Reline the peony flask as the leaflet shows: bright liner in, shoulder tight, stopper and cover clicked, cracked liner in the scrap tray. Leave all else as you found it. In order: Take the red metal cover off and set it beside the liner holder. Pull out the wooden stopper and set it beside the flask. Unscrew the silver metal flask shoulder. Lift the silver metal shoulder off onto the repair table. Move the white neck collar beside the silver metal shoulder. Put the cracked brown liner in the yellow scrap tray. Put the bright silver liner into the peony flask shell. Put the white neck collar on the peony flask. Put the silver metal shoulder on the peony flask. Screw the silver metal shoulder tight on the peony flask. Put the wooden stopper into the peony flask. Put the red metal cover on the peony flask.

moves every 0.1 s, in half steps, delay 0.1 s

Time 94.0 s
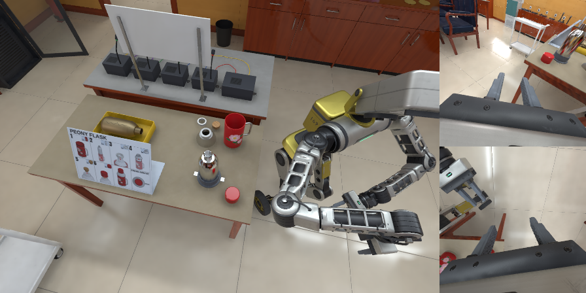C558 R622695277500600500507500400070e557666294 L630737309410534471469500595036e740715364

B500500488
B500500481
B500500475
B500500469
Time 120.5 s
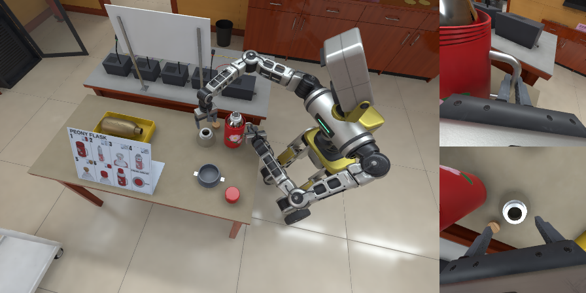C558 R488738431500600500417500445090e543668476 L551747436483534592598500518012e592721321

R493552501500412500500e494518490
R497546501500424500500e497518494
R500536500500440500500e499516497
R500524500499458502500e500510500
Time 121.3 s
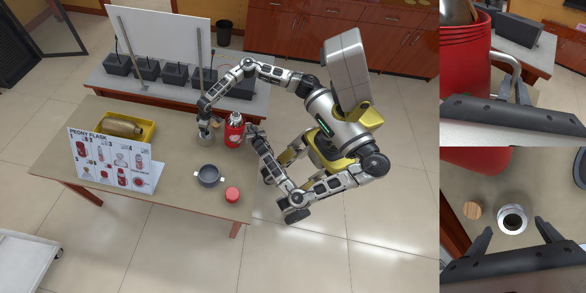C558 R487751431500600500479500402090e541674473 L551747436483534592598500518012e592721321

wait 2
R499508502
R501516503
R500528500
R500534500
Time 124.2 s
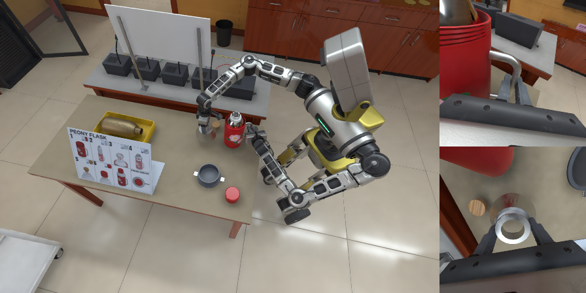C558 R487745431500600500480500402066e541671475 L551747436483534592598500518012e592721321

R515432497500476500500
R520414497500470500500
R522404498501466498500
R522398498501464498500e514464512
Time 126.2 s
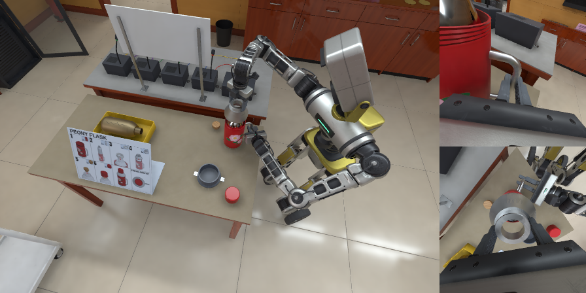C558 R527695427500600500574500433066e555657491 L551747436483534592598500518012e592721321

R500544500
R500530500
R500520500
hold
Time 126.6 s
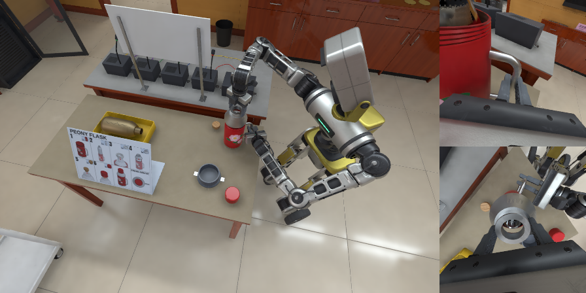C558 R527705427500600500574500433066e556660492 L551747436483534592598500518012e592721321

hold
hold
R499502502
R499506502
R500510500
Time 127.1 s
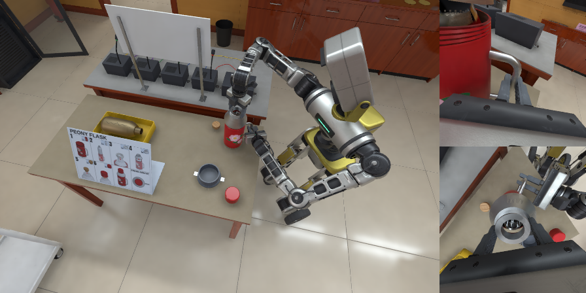C558 R527706427500600500574500433066e556660492 L551747436483534592598500518012e592721321

R500510500
R500510500
R500508500
R499506502
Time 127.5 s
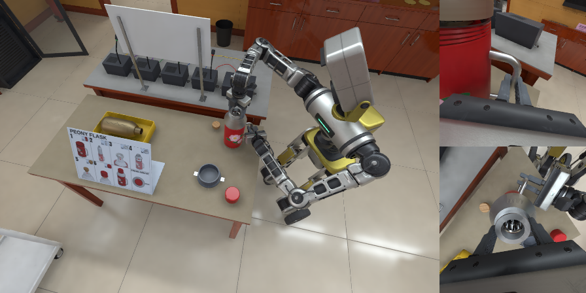C558 R527708427500600500574500433066e556661492 L551747436483534592598500518012e592721321

R501504503
R501506503
R501512503
hold
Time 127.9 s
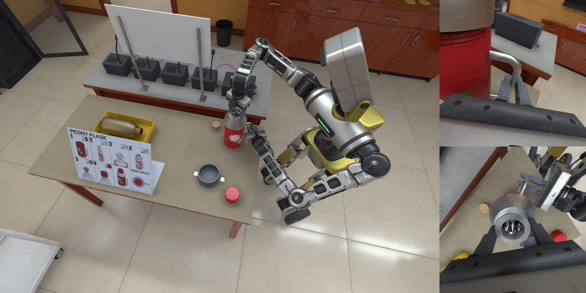C558 R527710427500600500574500433066e556662493 L551747436483534592598500518012e592721321

hold
R500502500
hold
R500502500500508500500
R499502502500544500500
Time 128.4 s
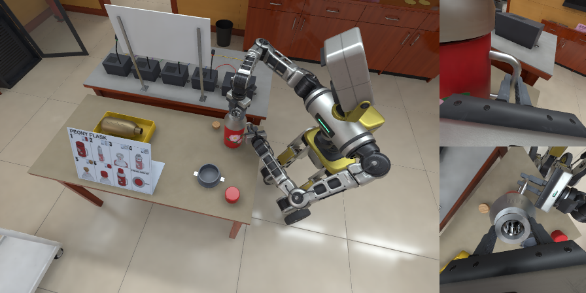C558 R528711427500600500574500433066e556662493 L550747436483534592598500518012e592721321

R499502502500586500500
R499502502500606500500e501494498
R499502502500610500500
R497502501500610500500
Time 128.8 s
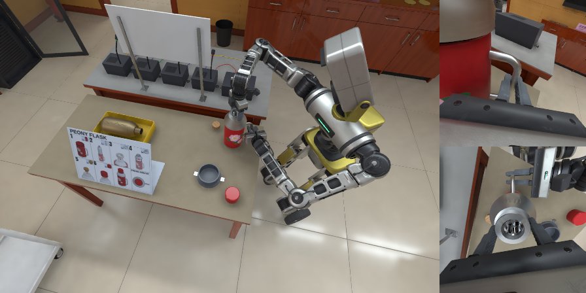C558 R528711427500600500530500405066e556662493 L550747436483534592598500518012e592721321

R497502501500610500500
R500502500500610500500e502494501
R500502500500610500500
R499502502500610500500
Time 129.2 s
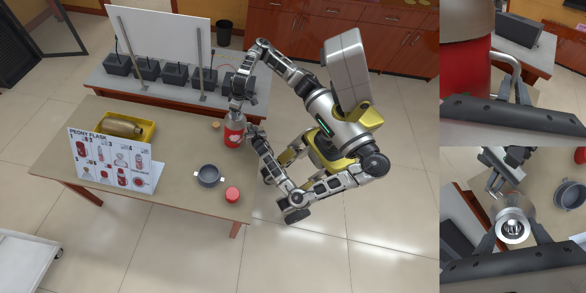C558 R528711427500600500451500413066e556661493 L550747436483534592598500518012e592721321

R499502502499610502500e503496502
R499502502499610502500
R497502501502610501500
R497502501502610501500
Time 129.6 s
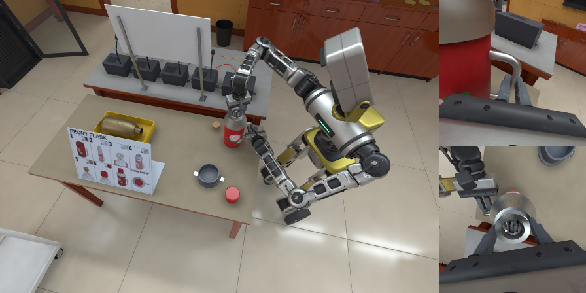C558 R528711427501600500403500476066e557660493 L551747436483534592598500518012e592721321

R499502502501608503500e503494502
R499502502501608503500
R499502502502610501500
R499502502502610501500e502494501
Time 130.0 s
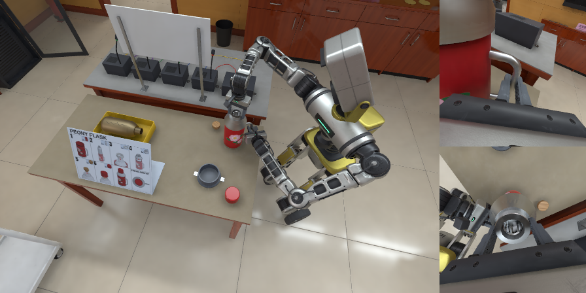C558 R528711427501600499416501554066e557660493 L551747436483534592598500518012e592721321

R499502502501610503500
R499502502502610501500
R499502502502608501500
R499502502502608501500e501492498
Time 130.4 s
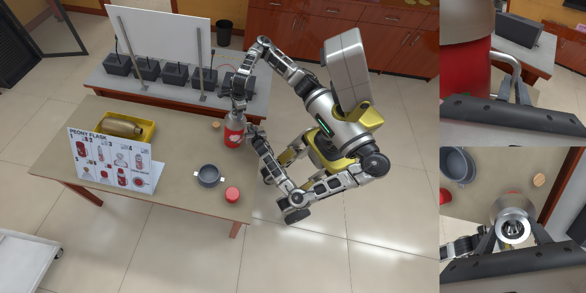C558 R527711427500600499483501598066e557659493 L550747436483534592598500518012e592721321

R499502502502610501500
R499502502502610501500
R499502502502610501500
R500502500502610501500e499492497
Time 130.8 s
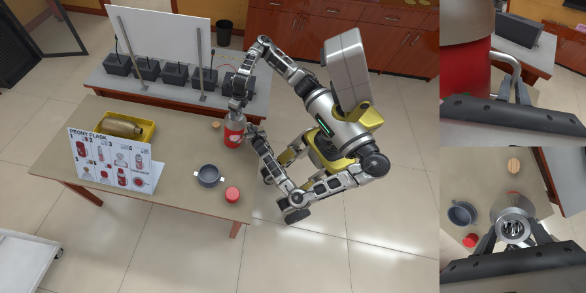C558 R527711427500600499560501580066e557658493 L550747436483534592598500518012e592721321

R500502500500606500500
R500502500500590500500
R500502500500570500514
R500502500500540500500e501492498
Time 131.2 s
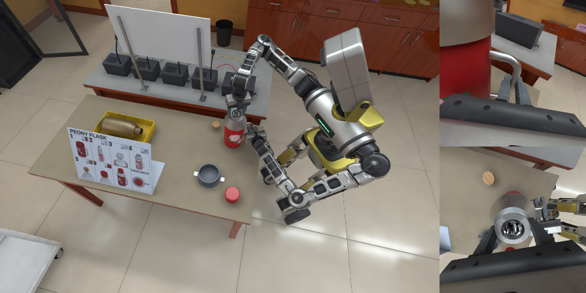C558 R527711427500600500599500517066e557657493 L550747436483534592598500518012e592721321

R499502502500514500500
R500500500
R500500500500494500500
R500500500500460500500
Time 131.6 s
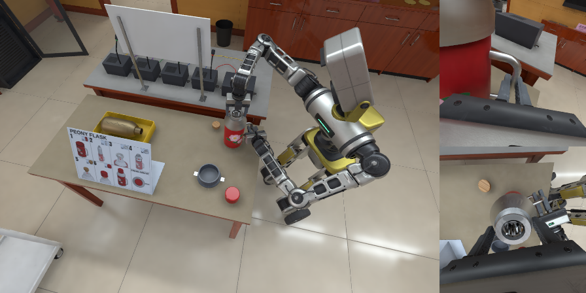C558 R527712427500600500600500499080e558657493 L551747436483534592598500518012e592721321

R500498500501422498500
R500498500501406498500
R500500500500402500500
R500500500500402500500e503500504
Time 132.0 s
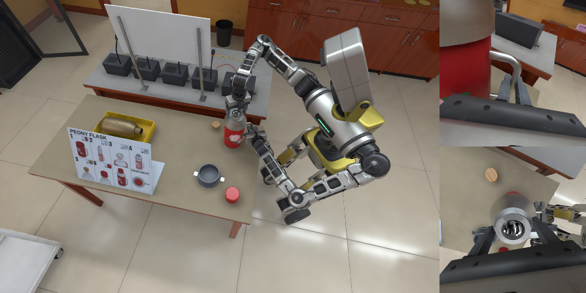C558 R527711427500600500589500545080e557658493 L551747436483534592598500518012e592721321

R500500500500402500500
R501498498500402500500
R500498500500404500500
R500500500500404500500e500500500
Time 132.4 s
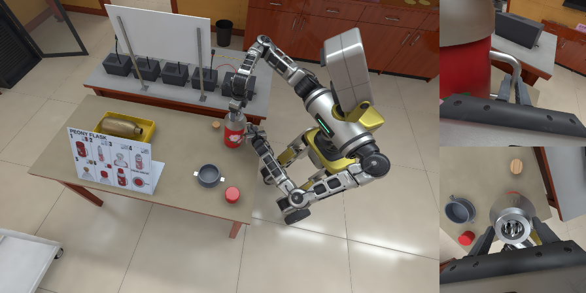C558 R527711427500600500536500593080e557658493 L551747436483534592598500518012e592721321

R500500500500402500500
R500498500500402500500
R500498500500402500500
R500500500502402501500e497500496
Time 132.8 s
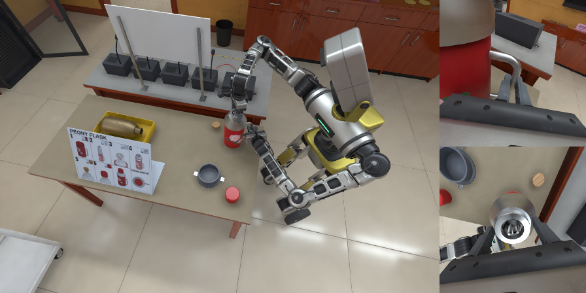C558 R527711427500600499465500594080e557659493 L551747436483534592598500518012e592721321

R500500500502402501500
R500498500501404498500
R500500500501406498500
R500500500500418500500e500500500
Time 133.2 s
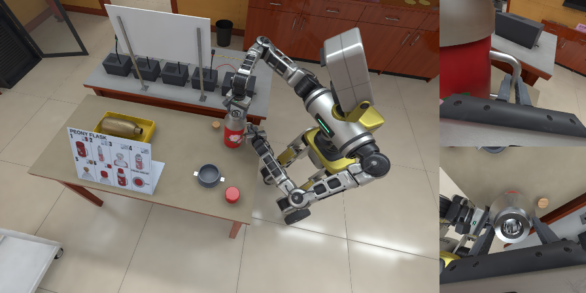C558 R527711427500600500411500547080e557660493 L551747436483534592598500518012e592721321

R500500500500438500500
R500498500500466500500
R500500500500488500500
hold
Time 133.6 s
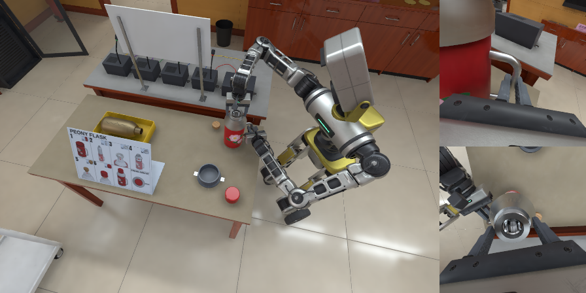C558 R527711427500600500400500502080e557660493 L551747436483534592598500518012e592721321

R500500500500500500470
hold
hold
hold
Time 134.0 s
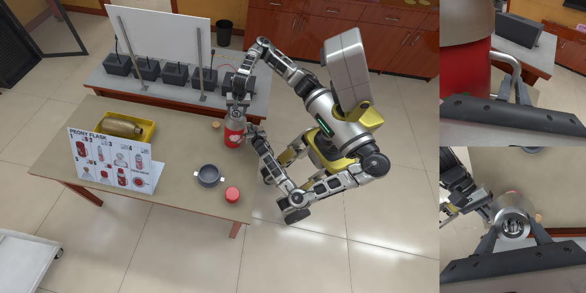C558 R527711427500600500400500501066e557660493 L550747436483534592598500518012e592721321

R500500500500508500500
R500500500500542500500
R500500500500578500500
R498500499500594500500e502494501
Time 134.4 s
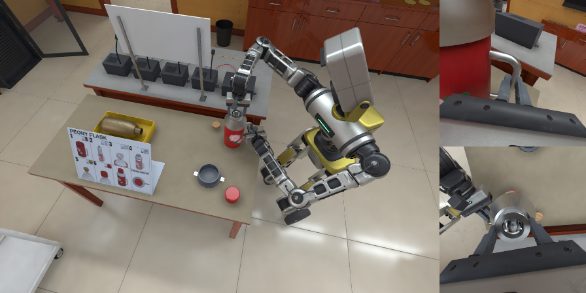C558 R528711427500600500401500514065e557660493 L551747436483534592598500518012e592721321

R498500499500596500500
R498500499500598500500
R499500502499598502500e503496502
R499500502499598502500
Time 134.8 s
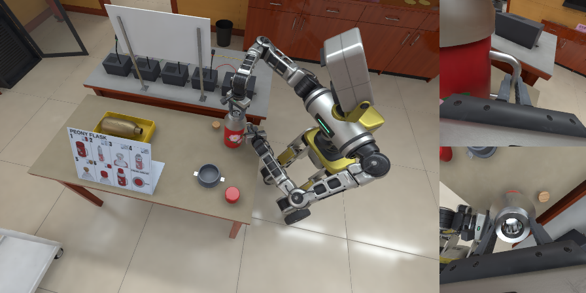C558 R528711427500600500434500575065e557659493 L550747436483534592598500518012e592721321

R498500499500598500500
R498500499502598501500
R499500502502598501500e502494501
R499500502499598502500
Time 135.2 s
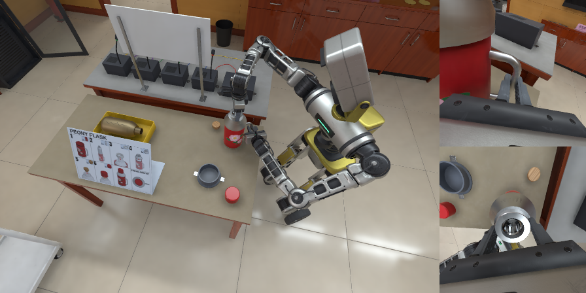C558 R528711427500600500501500600065e557659493 L550747436483534592598500518012e592721321

R497500501502598501500
R497502501502598501500e502492501
R499500502500598500500
R499500502500598500500
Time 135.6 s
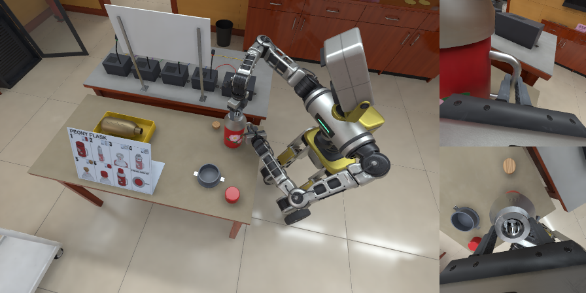C558 R527711427500600500568500574065e557658493 L550747436483534592598500518012e592721321

R499500502500594500500
R500500500502582501500e501490498
R499500502502564501500
R499500502500536500500
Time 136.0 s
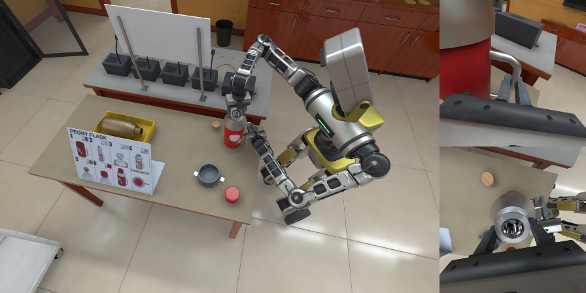C558 R527711427500600500599500515065e557657493 L550747436483534592598500518012e592721321

R499500502
hold
hold
R499500502500500500515
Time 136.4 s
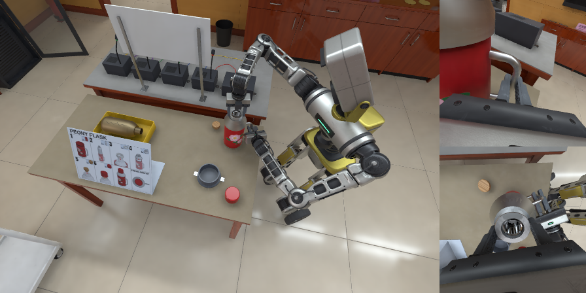C558 R527711427500600500600500499065e557656493 L550747436483534592598500518012e592721321

hold
hold
hold
R501500498500476500500
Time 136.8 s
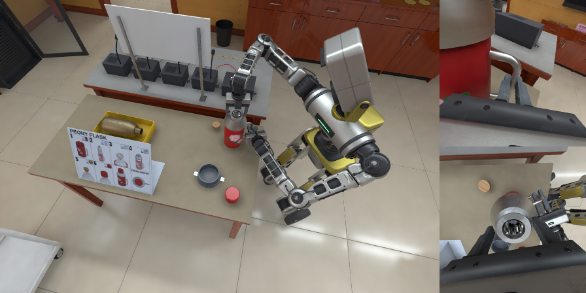C558 R527711427500600500600500499080e557656493 L551747436483534592598500518012e592721321

R501500498500432500500
R500500500500402500500
R500500500500392500500e500500500
R500500500500392500500
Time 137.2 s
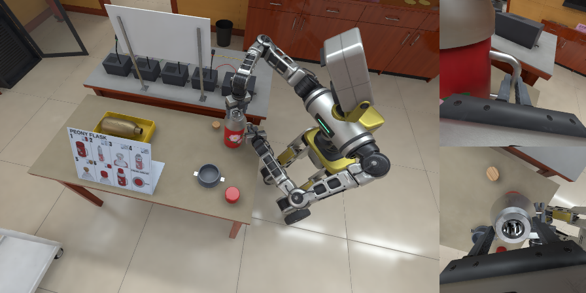C558 R527711427500600500587500550080e557658493 L551747436483534592598500518012e592721321

R500500500500392500500
R500502500500392500500
R500500500500390500500
R500500500500390500500e500500500
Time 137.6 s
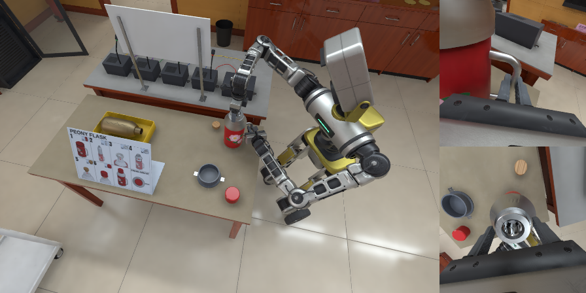C558 R527711427500600500524500597080e557659493 L551747436483534592598500518012e592721321

R500500500500392500500
R500500500500392500500
R502500501502392501500
R500500500502392501500e500498500
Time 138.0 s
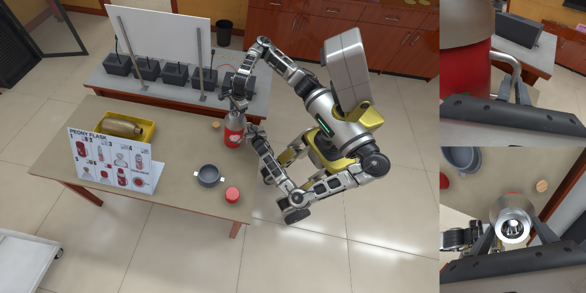C558 R527711427500600500446500584080e557659493 L551747436483534592598500518012e592721321

R500500500501392498500
R500500500501392498500
R500500500500392500500
R500500500500390500500e500500500
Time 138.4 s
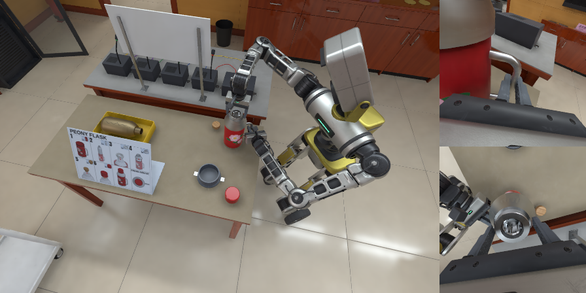C558 R527711427500600500402500519080e557660493 L551747436483534592598500518012e592721321

R500500500500390500500
R500500500500392500500
R500500500500392500500
R500500500500392500500e500502500
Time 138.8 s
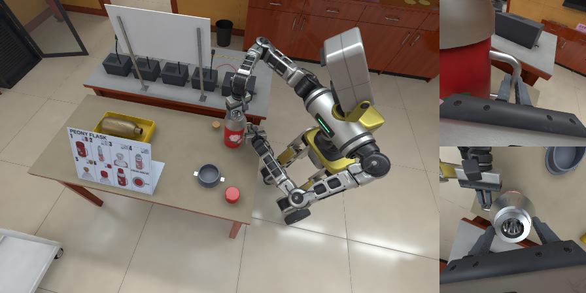C558 R527711427500600500419500441080e556661493 L551747436483534592598500518012e592721321

R500500500500392500500
R500500500500402500500
R500500500500418500500
R500500500500444500500
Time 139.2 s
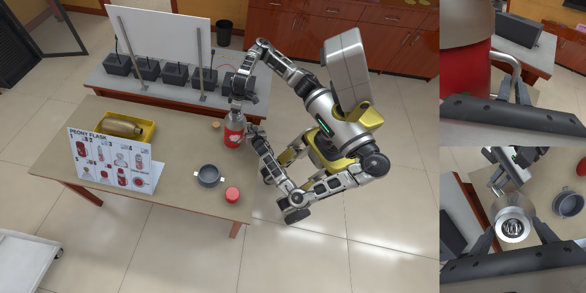C558 R527711427500600500482500402080e556662493 L551747436483534592598500518012e592721321

hold
hold
R500500500500500500500
R500500500500500500470
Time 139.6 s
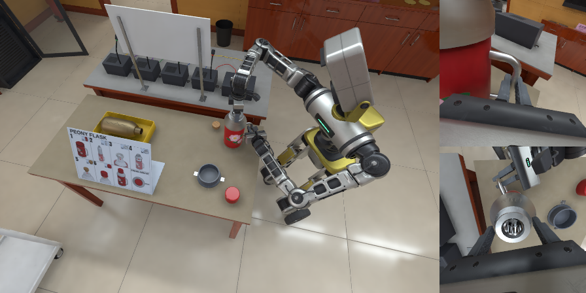C558 R527711427500600500499500400080e556662493 L551747436483534592598500518012e592721321

hold
hold
hold
R500500500500524500500e501492498
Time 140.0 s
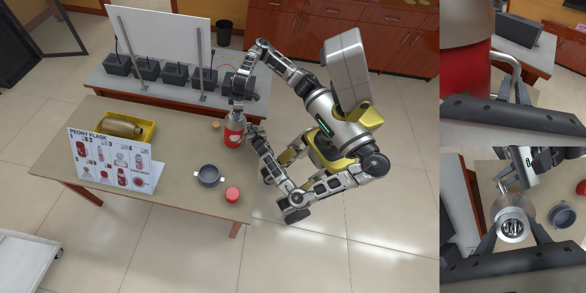C558 R527711427500600500499500400065e556662493 L551747436483534592598500518012e592721321

R500502500500564500500
R500502500500592500500
R500502500500602500500
R500502500500604500500e502494501
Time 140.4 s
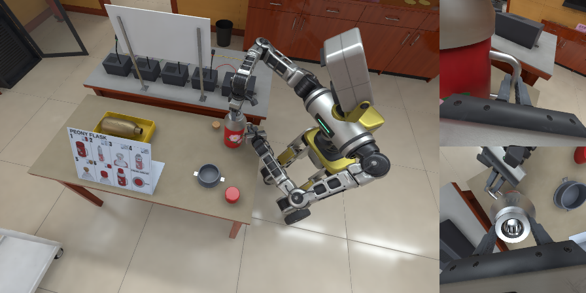C558 R527711427500600500451500413065e556661493 L551747436483534592598500518012e592721321

R500502500500604500500
R500502500500604500500
R500502500500604500500
R500502500500604500500e502496501
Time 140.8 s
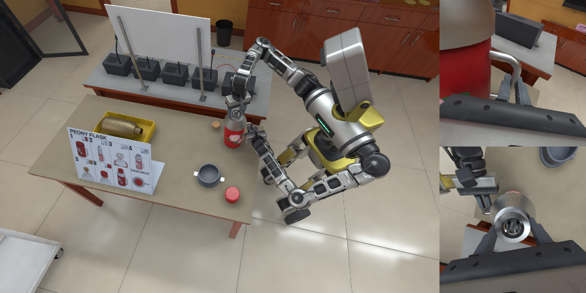C558 R528711427500600500404500472065e556661493 L551747436483534592598500518012e592721321

R500502500500604500500
R498502499500604500500
R498502499500604500500e501492498
R498502499500604500500
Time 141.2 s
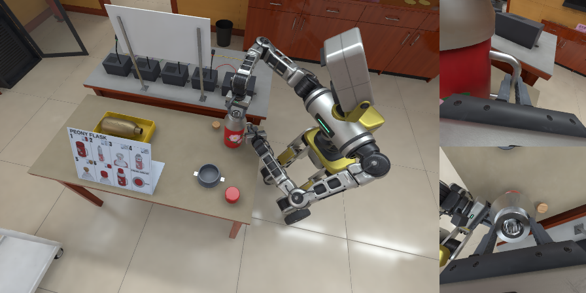C558 R528711427500600500412500547065e557660493 L551747436483534592598500518012e592721321

R497502501500602500500
R497502501500602500500
R499502502502604501500e502494501
R499502502501604503500
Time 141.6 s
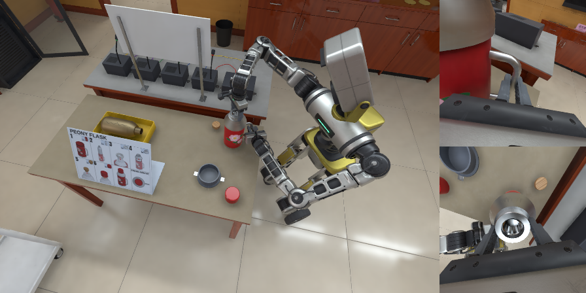C558 R528711427501600500470500595065e557659493 L550747436483534592598500518012e592721321

R497502501502604501500
R497502501500600500500
R499502502502592501500e501492498
R499502502502580501500
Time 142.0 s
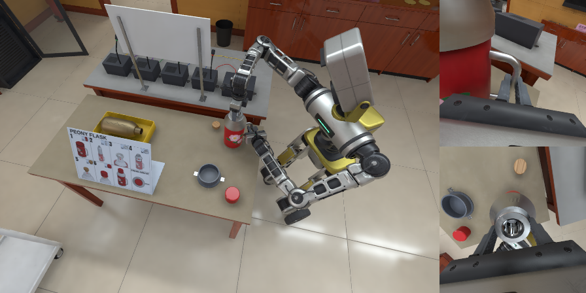C558 R528711427500600500543500590065e557659493 L551747436483534592598500518012e592721321

R499502502500568500500
R497500501500556500500
R498500499500544500500
R498500499500530500500
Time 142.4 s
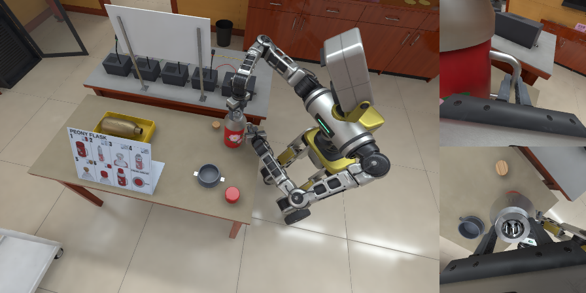C558 R528711427500600500577500564065e557658493 L551747436484534593598500517012e592721321

hold
hold
R498502499499512502500
hold
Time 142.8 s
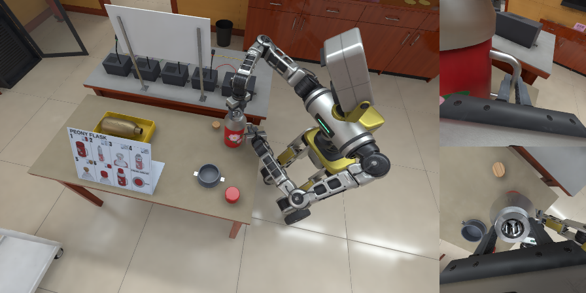C558 R528711427500600501580499560065e557658493 L551747436484534593599500517012e592721321

hold
R497502498499510502525
hold
hold
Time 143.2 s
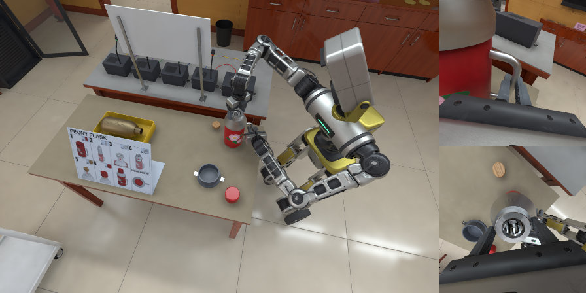C558 R527712427500600500581500558090e557658493 L551747436484534592598500517012e592721321

R500498500500506500500
R500492500
R500484500
R500476500
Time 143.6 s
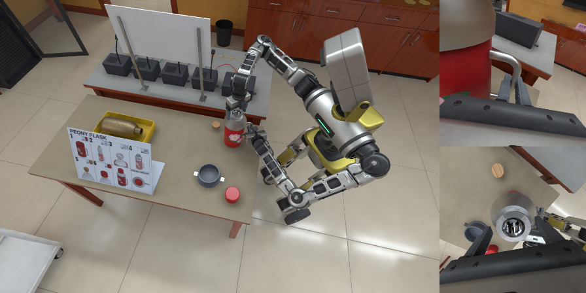C558 R527711427500600500583500556090e557658493 L551747437483534592598500518012e592721321

R496470503
R486478513500504500500
R473494528500510500500
R458518543500514500500e511510513
